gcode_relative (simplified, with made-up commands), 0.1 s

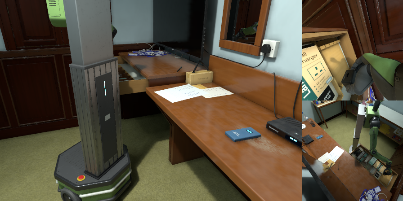R 419 -653 823, -31 -49 -82, 86 -51 -2, 40, tips 14 19 124, 23 74 125, 6 74 125, -10 43 55. Base. Camera -987 849 1226, 47 -79 -39, -86 -51 0

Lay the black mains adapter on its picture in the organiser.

G91 G1 X-16.9 Y-6.6 Z-9.3 A0.1 B-0.4 C-2.0 S25.5
